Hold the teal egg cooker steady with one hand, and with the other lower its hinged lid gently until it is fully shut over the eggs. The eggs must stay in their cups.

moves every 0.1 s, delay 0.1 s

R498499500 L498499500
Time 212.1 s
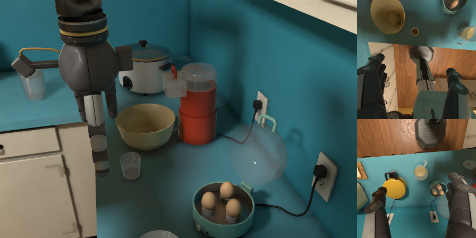C531 R466573354499600499476501597126t500425645i523574647m500574647r477574647e414498299 L438565457500600500524500403126t500576645i523426647m500426647r477426647e378495505

Rt500498499i500503499m500503499r500503499
Rt500490494i500510495m500510495r500510495
Rt500481487i500520489m500520489r500520489 L499500500
Rt500476482i500524484m500524484r500524484
Rt500480484i500519486m500519486r500519486
Ri500511491m500511491r500511491
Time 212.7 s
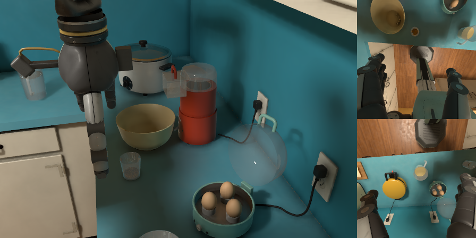C531 R466573354499600499476500597126t500407633i523595635m500595635r477595635e414498299 L438565457500600500524500403126t500576645i523426647m500426647r477426647e378495505

hold
hold
R499500500
R499501499503502499500 L503502501499500498500
R498502498507505499500e494510483 L508504501498500497500
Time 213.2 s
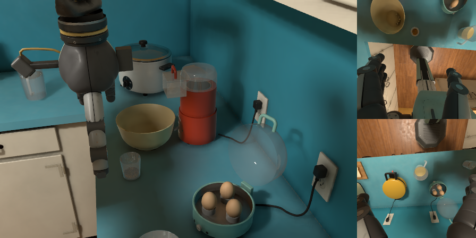C531 R466573354500600501477499597126t500398625i523601629m500601629r477601629e414499297 L439565457501600499524499403126t500576645i523426647m500426647r477426647e378495506

R498504498511507498500e490515476 L511507501498500496500
R499506497513508498500e492523469 L514508501497501495500
R500506497515509498500 L517509501496501494500
R501507497516510499500 L519510502496500494500
R503507499516510499500 L519511502497500494500
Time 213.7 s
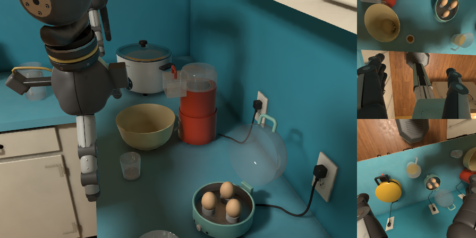C531 R466576353504597523491478597126t500398625i523601629m500601629r477601629e410509284 L447569458509599494523492403126t500576645i523426647m500426647r477426647e380499510

R504508499516510500500 L519512502496500493500
R504508500515510501500 L518511502496500493500
R504508502515510501500 L518511502496501493500
R506509502516510501500 L519512502496501493500
R508509502516510502500 L519512502496500494500
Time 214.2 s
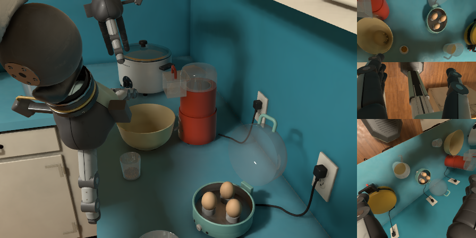C531 R470581354511584552511447584126t500398625i523601629m500601629r477601629e410540265 L459577458522597486520482404126t500576645i523426647m500426647r477426647e385506517

R509510503516510503500 L519511501496500494500
R510510504515509504500 L520512501496500493500e506509506
R511511506515509505500 L520513501496500493500
R512511507515509505500 L519512501496500493500
R514512507515509506500e500541502 L519512501496500494500
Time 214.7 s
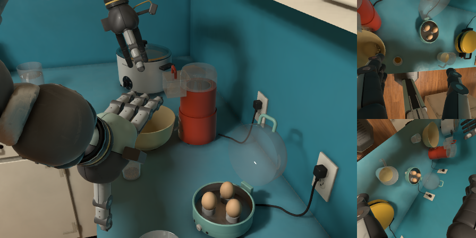C531 R477586357516566573529426561126t500398625i523601629m500601629r477601629e412570262 L472584458533592479517472405126t500576645i523426647m500426647r477426647e389512521

R515512508515509506500e497536503 L520513501496500494500
R516514509515508507500e497532504 L521514501496499494500
R517515510515507508500e497525504 L521513501496499494500
R520516511515507508500e500521505 L522514501496500493500
R521517513515507509500e503519506 L523514501496500493500
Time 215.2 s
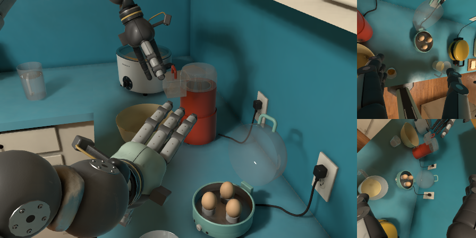C531 R488594363519545587548418532126t500398625i523601629m500601629r477601629e411586264 L485592458543586473514464408126t500576645i523426647m500426647r477426647e394519523

R522519515514507510500e506518507 L524514501496499494500
R523521515513506511500e510523511 L525515501496499494500
R523522515513506512500e514527515 L526516502496499494500
R524525517512505513500 L526516502496499494500
R524529519511504514500 L527516502496499495500
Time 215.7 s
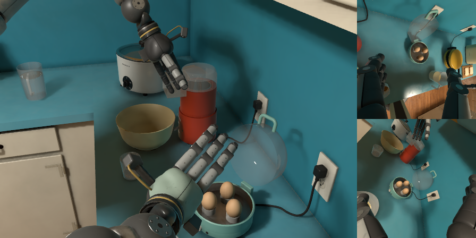C531 R500604370521528594566425508126t500398625i523601629m500601629r477601629e415596269 L498600459551580468511457411126t500576645i523426647m500426647r477426647e400526524

R524532521511504515500 L530516503496498495500
R523535521509504516500 L531516504497498495500
R522538521507503517500 L532516505497498495500
R520540520505503517500 L533516505497498495500e520515491
R518544520504503518500 L534516507497498496500
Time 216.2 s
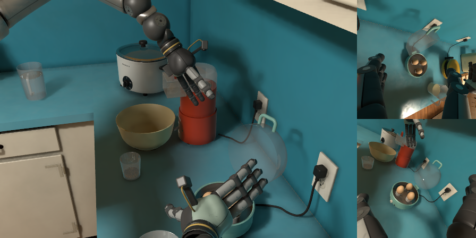C531 R515625382520518596587452491126t500398625i523601629m500601629r477601629e428614287 L519610461559572465510450414126t500576645i523426647m500426647r477426647e411537521

R516547519502502518500 L534516508498498497500
R513549519501502518500 L534515509499498497500
R509548517499502517500 L534514510499498498500
R505549516498502517500 L533513511499498498500
R502544512497502515500 L529511510499498498500
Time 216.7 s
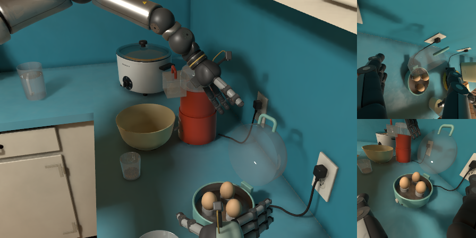C531 R523652392516522596598484487126t500398625i523601629m500601629r477601629e439620303 L539618466563569465511447416126t500576645i523426647m500426647r477426647e422546514

R499541510496502513500 L526509509
R498531508496502510500 L519506508500498499500
R498522506497501506500 L513504506
R498511502498501503500 L505501503
hold
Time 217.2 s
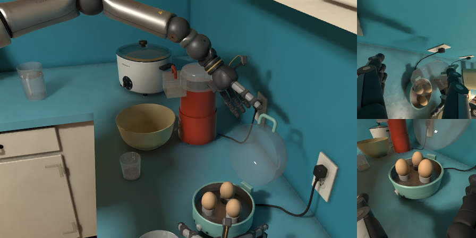C531 R524668396514530594599500485126t500398625i523601629m500601629r477601629e443621311 L549622469565568466512446416126t500576645i523426647m500426647r477426647e428551507

L498499501
hold
hold
hold
L498499500
R497498501
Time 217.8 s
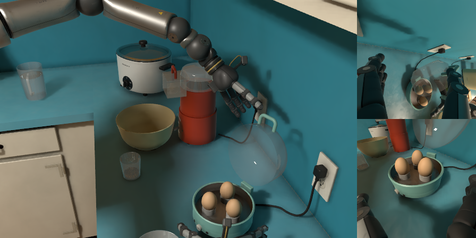C531 R524668396514530594599500485126t500398625i523601629m500601629r477601629e443621311 L549622469565568466512446416126t500576645i523426647m500426647r477426647e428551507

R497497501
hold
hold
hold
R499500506 L503500499500500501500
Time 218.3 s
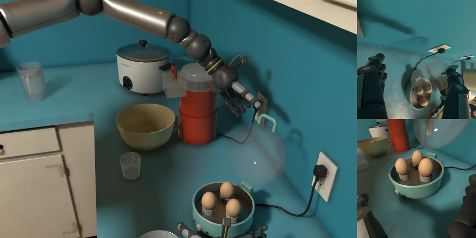C531 R524668396514530594599500485126t500398625i523601629m500601629r477601629e442622310 L549622469565568466512446416126t500576645i523426647m500426647r477426647e428551508

R499501511501501500500 L507500498501499501500
R500502515502501500500 L509502498501498501500
R501504517502501499500 L509503497501498502500
R501505518501501499500 L509504496
R500507516 L507505496
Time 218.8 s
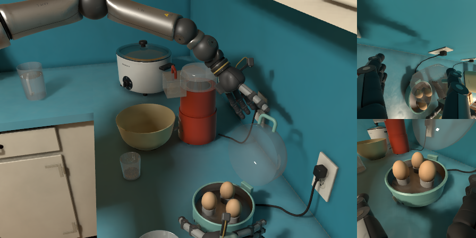C531 R525670404516527595599500483126t500398625i523601629m500601629r477601629e443624316 L554624468564570468516448416126t500576645i523426647m500426647r477426647e433553500

R500505513500501500500 L504506497
R499503509 L502504498
R499501505 L500501499501500500500
hold
hold
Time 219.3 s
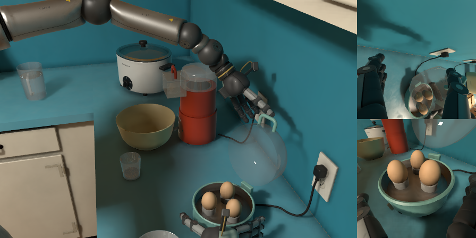C531 R526672408517527595598500483126t500398625i523601629m500601629r477601629e444624319 L556626467563571469516449416126t500576645i523426647m500426647r477426647e435556497

hold
R498499500
hold
L497498501
R498499500
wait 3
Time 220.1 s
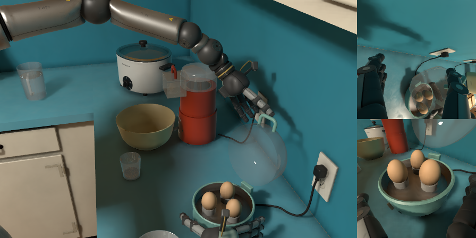C531 R525672408517527595598500482126t500398625i523601629m500601629r477601629e444624319 L556626467563571469516449416126t500576645i523426647m500426647r477426647e435555498

Rt500512511i500502499m500490508r500493506
R498498500t500516514m500486510
Rt500523516m500483511
Rt500516511m500482510
Rt500514508m500482509
Rt500510505m500481508
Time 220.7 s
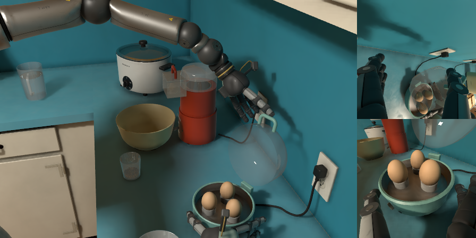C531 R525672407517527595598500482126t500418641i523603628m500581642r477595635e444625319 L556626467563571469516449416126t500576645i523426647m500426647r477426647e435555498

Rt500506503m500481506
Rt500504502m500481506
Rt500505502
Rt500506502
Rt500508503
hold
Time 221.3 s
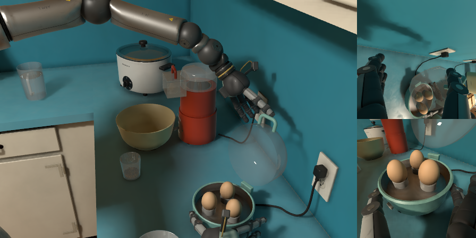C531 R526672407517527595598500482126t500419642i523603628m500575645r477594635e444625319 L556626467563571469516449416126t500576645i523426647m500426647r477426647e435555498

L497498501
L495498499499500500500
L493498497
L491497495
L488495493
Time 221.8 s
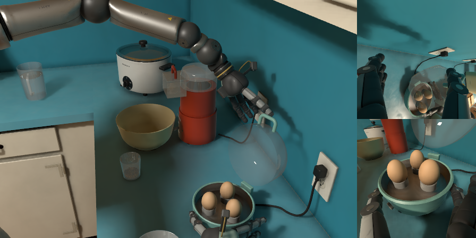C531 R526672407517527595598500482126t500419642i523603628m500576645r477594635e444625319 L555625466563571468516448416126t500576645i523426647m500426647r477426647e434554500

L485494490
L482493488499500499500
L479493485
L477494484500501499500
L476496483500501498500
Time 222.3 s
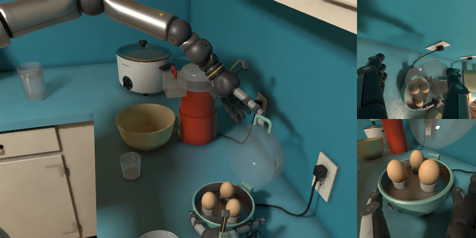C531 R526672407517527595598500482126t500419642i523603628m500576645r477594635e444625319 L547623460564570468516447416126t500575645i523426647m500426647r477426647e430550505

L476498482500501498500
L477500483500501498500e496495504
L478502482500501498500
L477503482501500497500
L477505483501500497500
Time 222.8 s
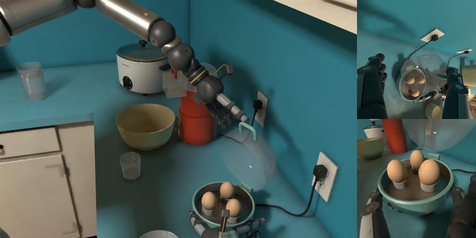C531 R526672407517527595598500482126t500420642i523603628m500576645r477594635e444625319 L535623450566568467512447416126t500575645i523426647m500426647r477426647e426546510

L478506484501501497500t500501500
L479508484501501497500
L480510484501501497500
L480511484501501497500t500501499
L480513485502501496500
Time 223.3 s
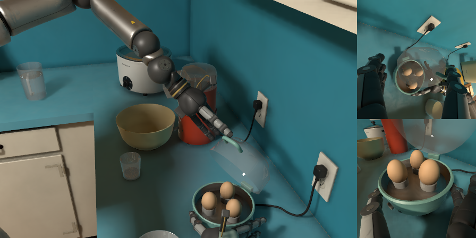C531 R526672407517527595598500482126t500420642i523603628m500576645r477594635e444625319 L523628440570564468508449415126t500576645i523426647m500426647r477426647e424548512

L481514486502501496500
L482515487501500496500
L482517488502500496500
L483518488502501496500
L485518489502501496500t500499500
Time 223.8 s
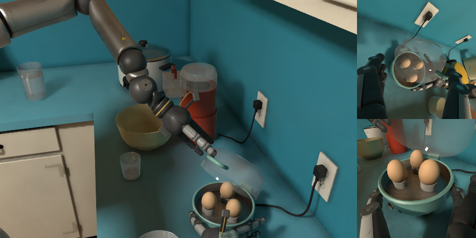C531 R526672407517527595598500482126t500420642i523603628m500576645r477594635e444625319 L515636433574560470504451413126t500576644i523426647m500426647r477426647e426553511

L486520489502501496500
L487521490502501496500e504525498
L489521492501500496500e503528499
L490521494501500497500e503524497
L491519495501501497500e501523498
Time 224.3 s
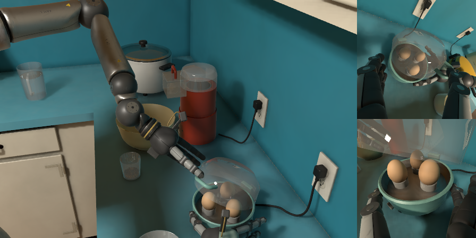C531 R526672407517527595598500482126t500420642i523603628m500576645r477594635e444624319 L509647427578556471500454411126t500575644i523426647m500426647r477426647e428563509

L493518495501501497500e499526500
L494515497501500498500
L495513498501500498500
L496511498
L497509499
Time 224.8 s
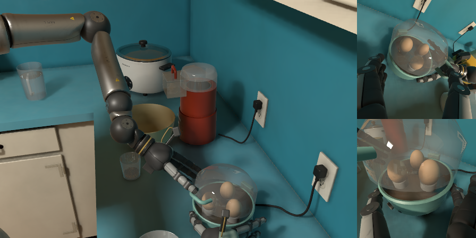C531 R526672407517527595598500482126t500420642i523603628m500576645r477594635e444625319 L506657424580553472497456410126t500575644i523426647m500426647r477426647e429574508

L497507500
L498505500
L498503500
L498502500
L498502500
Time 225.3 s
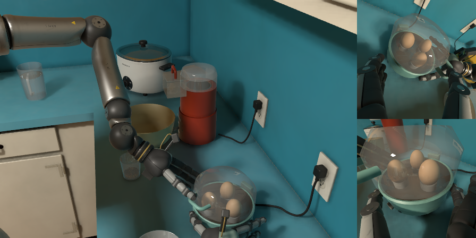C531 R526672407517527595598500482126t500420642i523603628m500576645r477594635e444625319 L505661424580553472497457410126t500575644i523426647m500426647r477426647e429577507

hold
L498501500
hold
L498501501
hold
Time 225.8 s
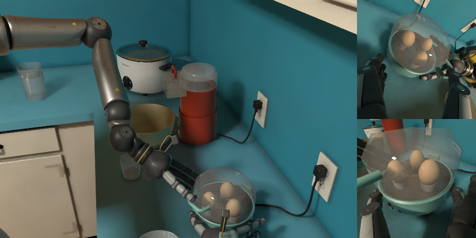C531 R526672407517527595598500482126t500420642i523603628m500576645r477594635e444625319 L505662423580553472497457410126t500575644i523426647m500426647r477426647e430577506

L498501501
hold
L499501500
L499501500
hold
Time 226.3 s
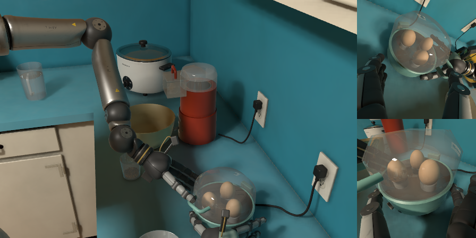C531 R526672407517527595598500482126t500420642i523603628m500576645r477594635e444625319 L505663423580553472497457410126t500575644i523426647m500426647r477426647e430578506

L498500501
L498501501
hold
L499501500
hold
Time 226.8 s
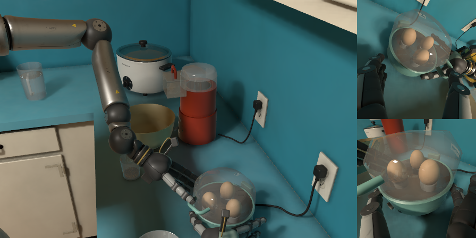C531 R526672407517527595598500482126t500420642i523603628m500576645r477594635e444625319 L505664423580553472497457410126t500575644i523426647m500426647r477426647e430579506

L498501501
hold
L498501501
hold
hold
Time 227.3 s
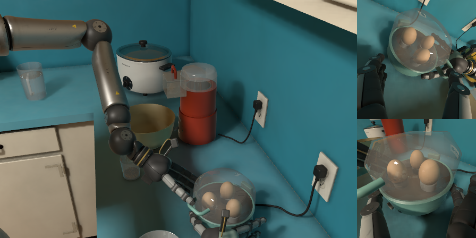C531 R526672407517527595598500482126t500420642i523603628m500576645r477594635e444625319 L504665423580553472497457410126t500575644i523426647m500426647r477426647e430579506

hold
L499500500
hold
L498500501t500500501
L498501501
hold
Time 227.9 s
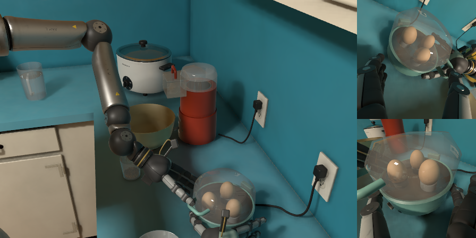C531 R526672407517527595598500482126t500420642i523603628m500576645r477594635e444625319 L504665423580553472497456410126t500576645i523426647m500426647r477426647e430579505

L499501500
R498499501500500500500 L499499500
hold
hold
Lt500499500
hold
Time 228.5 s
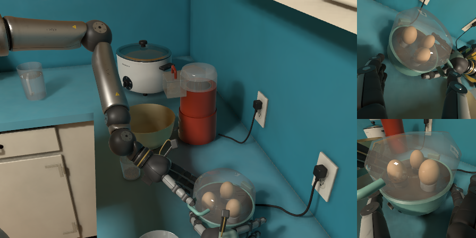C531 R526672407518527595598500482126t500420642i523603628m500576645r477594635e444625319 L504665423580553471497456410126t500576645i523426647m500426647r477426647e430579505

Lt500499500
Rt500504502m500491503 L498498501
Rt500501500m500499500 L497495501
Rt500499500m500501500r500501500 L496490502
L494484503
R499498499t500499500m500500499 L491480503
R498497497t500499499m500500499 L489476504t500501500
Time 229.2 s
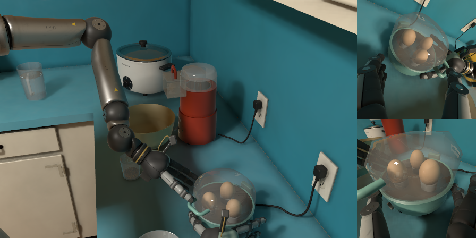C531 R525672407517527595598500482126t500418642i523603628m500578644r477596635e444625319 L503661424580553472497456410126t500575645i523426647m500426647r477426647e429577507

R497495493t500496497m500504497 L487473505
R496492488t500492494m500512492r500503497 L485471505
R496487483t500487490i500499500m500517489r500505495 L485471505
R496480479t500483486m500518489r500505495 L487472505
R495473479t500485488m500515491r500504496 L489474504
